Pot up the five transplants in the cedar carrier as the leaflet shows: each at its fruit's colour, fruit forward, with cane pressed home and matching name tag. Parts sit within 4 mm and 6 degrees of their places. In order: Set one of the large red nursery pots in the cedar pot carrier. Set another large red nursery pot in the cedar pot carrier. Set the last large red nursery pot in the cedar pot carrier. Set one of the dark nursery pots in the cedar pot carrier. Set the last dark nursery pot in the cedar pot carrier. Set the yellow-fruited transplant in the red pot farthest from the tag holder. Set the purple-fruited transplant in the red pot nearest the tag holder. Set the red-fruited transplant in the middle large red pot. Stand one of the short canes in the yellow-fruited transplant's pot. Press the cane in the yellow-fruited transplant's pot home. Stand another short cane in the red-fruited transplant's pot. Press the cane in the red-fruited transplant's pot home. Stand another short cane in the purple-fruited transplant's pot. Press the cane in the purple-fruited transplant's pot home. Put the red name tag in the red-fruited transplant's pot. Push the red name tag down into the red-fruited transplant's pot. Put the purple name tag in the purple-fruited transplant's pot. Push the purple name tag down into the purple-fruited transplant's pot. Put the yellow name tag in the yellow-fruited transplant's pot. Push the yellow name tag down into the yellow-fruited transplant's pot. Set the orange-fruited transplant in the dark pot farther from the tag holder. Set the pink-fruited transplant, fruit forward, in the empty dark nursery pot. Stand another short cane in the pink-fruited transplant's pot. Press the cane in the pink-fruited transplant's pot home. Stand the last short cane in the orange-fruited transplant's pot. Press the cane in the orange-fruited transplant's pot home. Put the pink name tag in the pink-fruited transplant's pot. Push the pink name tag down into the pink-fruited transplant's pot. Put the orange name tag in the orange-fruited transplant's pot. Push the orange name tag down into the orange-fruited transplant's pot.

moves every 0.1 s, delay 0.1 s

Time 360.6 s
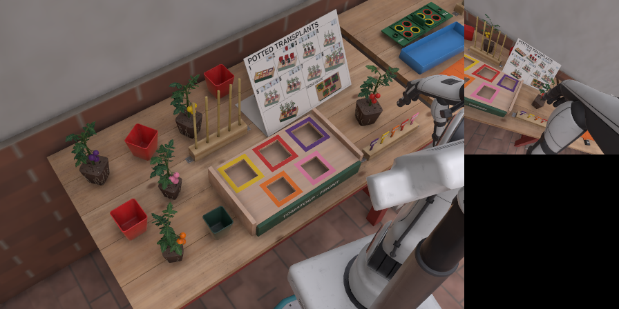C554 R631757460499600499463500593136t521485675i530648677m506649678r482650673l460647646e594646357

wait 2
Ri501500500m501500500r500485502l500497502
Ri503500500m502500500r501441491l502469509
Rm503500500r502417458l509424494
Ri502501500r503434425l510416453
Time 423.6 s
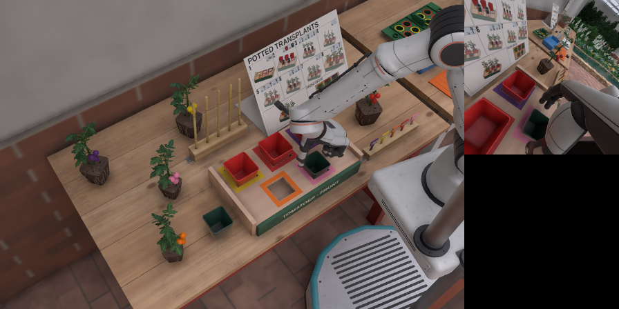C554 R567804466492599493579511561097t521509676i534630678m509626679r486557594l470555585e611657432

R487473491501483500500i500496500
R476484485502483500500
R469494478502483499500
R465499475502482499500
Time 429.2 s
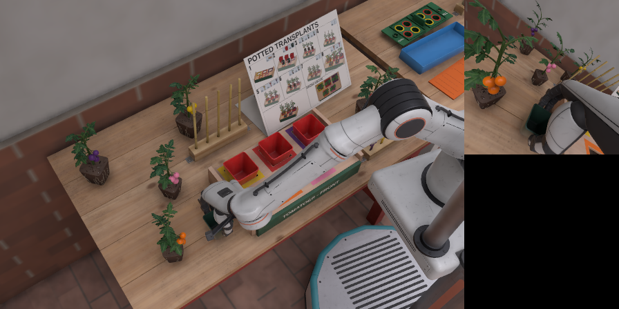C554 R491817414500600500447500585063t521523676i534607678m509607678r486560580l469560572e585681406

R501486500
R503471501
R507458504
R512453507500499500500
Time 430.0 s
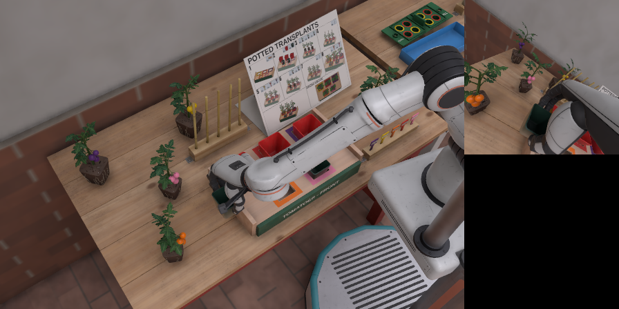C554 R500789419499600500446499584063t521523676i534607678m509607678r486560579l469560572e601664411

R545489527500499499500
R547496528
R548503529
R547508528500499499500
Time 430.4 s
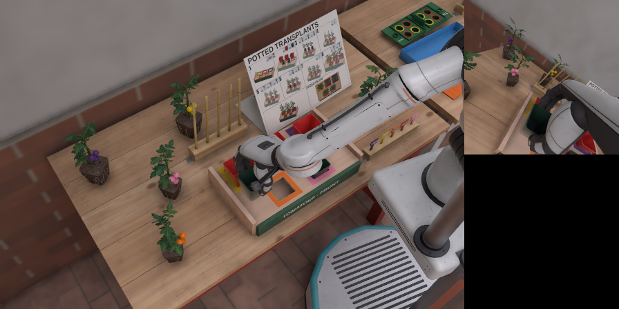C554 R519785431499600500445500583063t521523676i534607678m509607678r486560579l469560572e618653417

R542517525
R536524521
R526525515
R517520509
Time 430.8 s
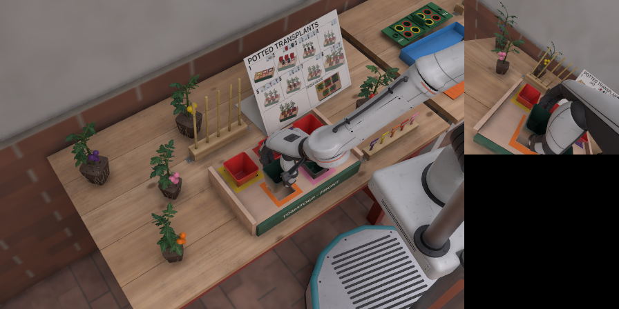C554 R536793441500600499444500583063t521523676i534607678m509607678r486560579l469560572e626650420

R509511504
hold
hold
hold
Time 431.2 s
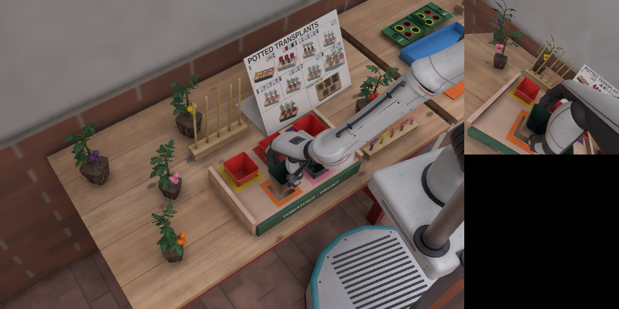C554 R539798443500600500444500583063t521523676i534607678m509607678r486560579l469560572e625651421

hold
hold
hold
R502508502500500501500
R503517503
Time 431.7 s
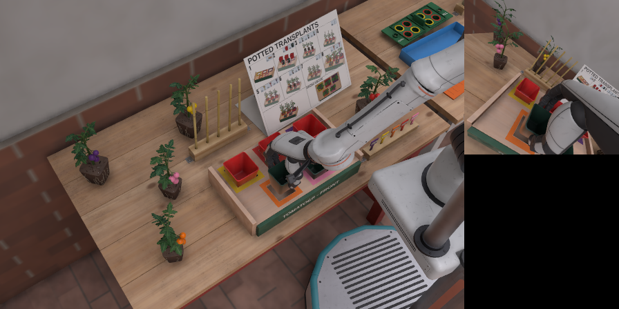C554 R539798443500600500444500583063t521523676i534607678m509607678r486560579l469560572e624651421

R503523502499500501500
R501524500
R501523500
R501520500
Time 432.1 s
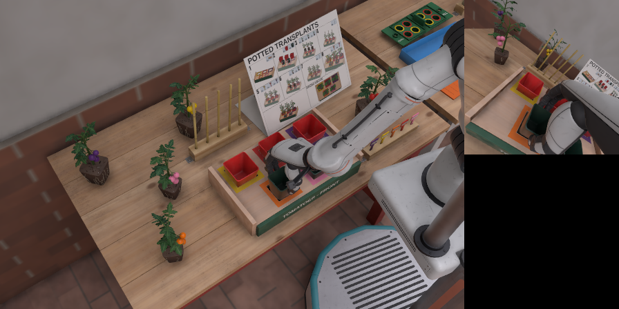C554 R540808443499600499444500583063t521523676i534607678m509607678r486560579l469560572e616654421

R502515500
R501510500t501508500i500496500m499497500r500501500
R501505500t500503500i500499500m500499500
Rt500499500i500501500m500501500r500499500
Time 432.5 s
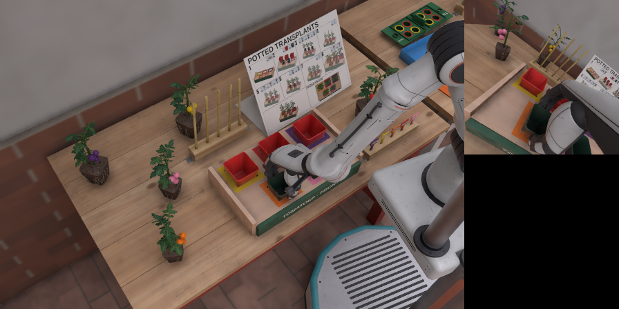C554 R540814443499600499444500583063t521523677i534607678m509608678r486561579l469560572e610657421

Rt500499500i500501500r500499500
Rt500498500i500502500m500502500
Rt500498500i500502500m500502500
Rt500495500i500507500m500506500r500500502l500499502
Rt500491500i500510500m500510500r500499502
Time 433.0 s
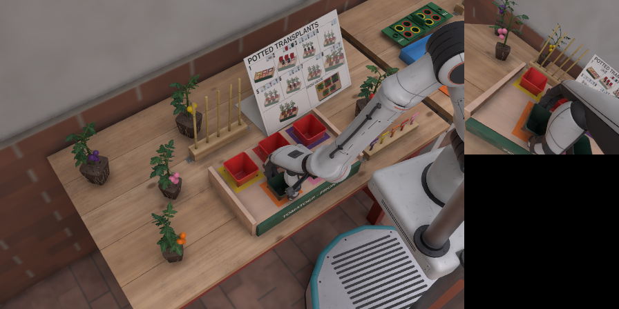C554 R540815443499600499444500583069t521520677i534610678m509611678r486560580l469560572e609658421

Rt500494500r500498508l501497507
Rl501498504
Rl501498507
Rr500500503l501499506
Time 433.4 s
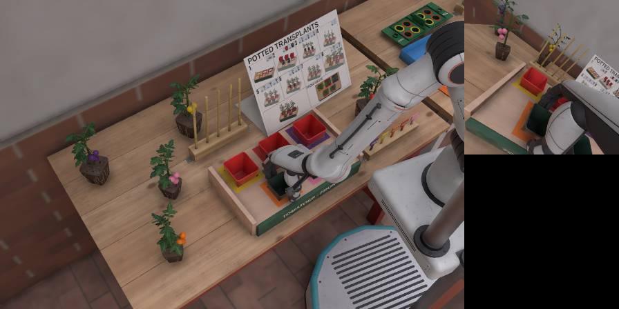C554 R540815443499600499444500583085t521513677i534619678m509620678r486558587l469557578e609658421

Rr500500503l501499505
Rr500500503
Rr500500503l500500501
Rr500500503
hold
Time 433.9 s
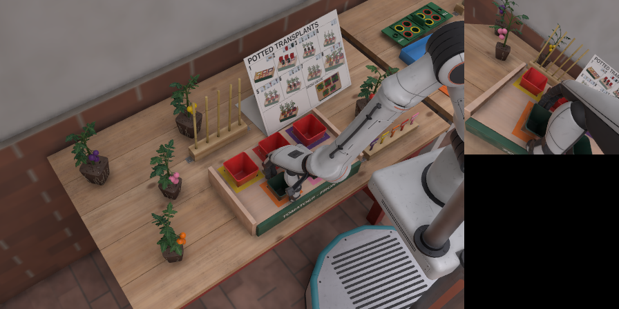C554 R540815443499600499444500583086t521513677i534619678m509620678r486557592l470555584e609658421

R501497500
R501485500
R501473500
R501470500
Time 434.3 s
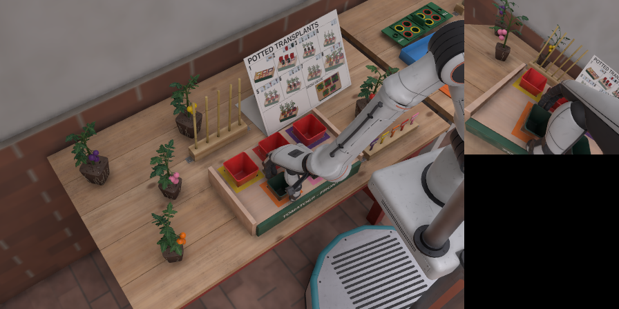C554 R540812443499600499444500583086t521513677i534619678m509620678r486557594l469555584e612656421

R501476500
R500486501
hold
hold
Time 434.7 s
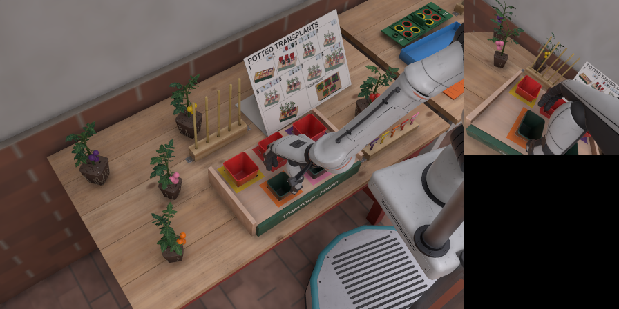C554 R540802443498600499444500583086t521513677i534619678m509620678r486557594l469555584e621652421

R501500500
Ri499501500
Rt500497501i498505501m499493498
Rt500488501i495514501m498473485
Rt500479500i492520500m498448457
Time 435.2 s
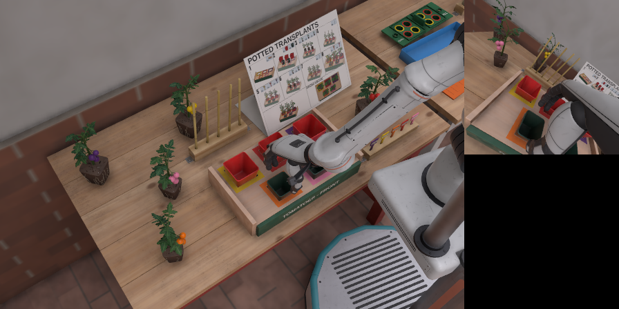C554 R540802443499600499444500583087t521512677i533622679m509618677r486557594l469555584e621652421

Rt501479498i492517498m500454439
Rt500485497i493513497m501477449
Ri497507498m501495480
Ri498503499m501499492
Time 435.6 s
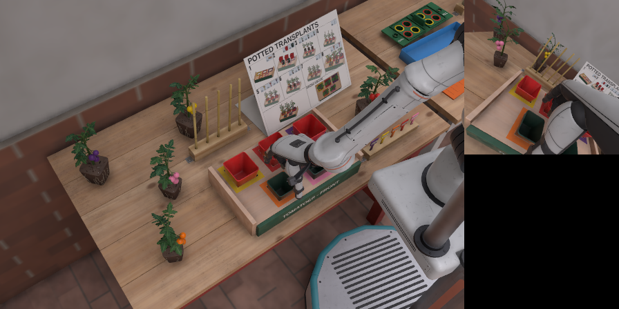C554 R540802443499600499444500583092t521489676i524643678m507563621r486557594l469555584e621652421

hold
hold
Rm500500499
hold
hold
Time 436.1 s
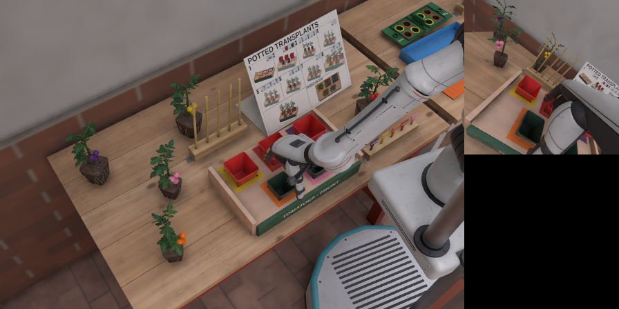C554 R540802443499600499444500583099t521484675i521648676m509562606r486557594l469555584e621652421

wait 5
R496488507500499500500t500509502i500498501
R491476514501497501500t500514502i500493502
R486465521501496501500t500516501i500489501
R484460524501495500500t500512500i500490500
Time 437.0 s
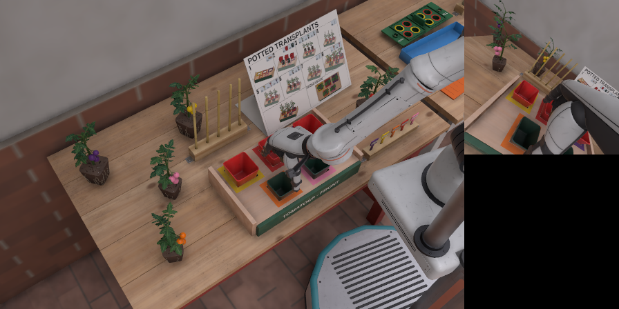C554 R537795447498600500441499581084t521496677i521641679m509562606r486557594l469555584e625651422

R482457526501494500500t500510500i500492499
R482457526501494501500t500512500i500490500
R482456527501495501500t500513500i500488500
R482457527501495501500t500510500i500488500
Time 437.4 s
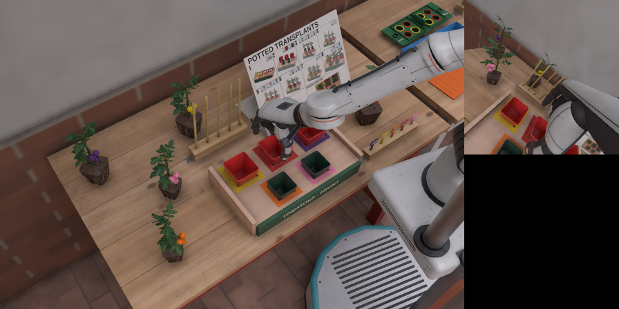C554 R528777458498600500435498576061t521511677i521627678m509562606r486557594l469555584e634648425

R480460529501494501500t500509500i500489500
R478466532502494500500t500509500i500488500
R474475537502494500500t500509500i500488500
R472484540501494501500t500509500i500488500
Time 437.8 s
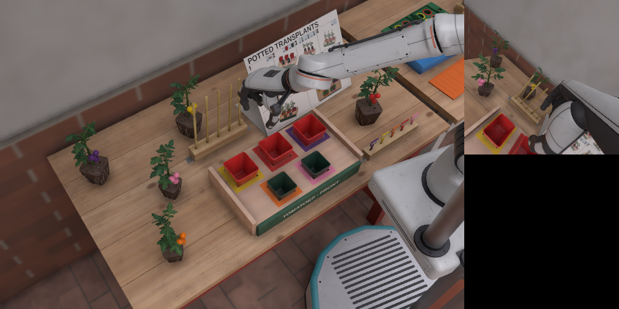C554 R518761472497600501428498570041t521524677i522611678m509562606r486557594l469555584e636648427

R471491543501494501500t500499500i500498500
R470495544502494502500t500503499i500495499m500500498r500500498l501500499
R470498543502495502500t500503500i499496500m500501500r499500500l501500500
R470499543502495502500r500500501
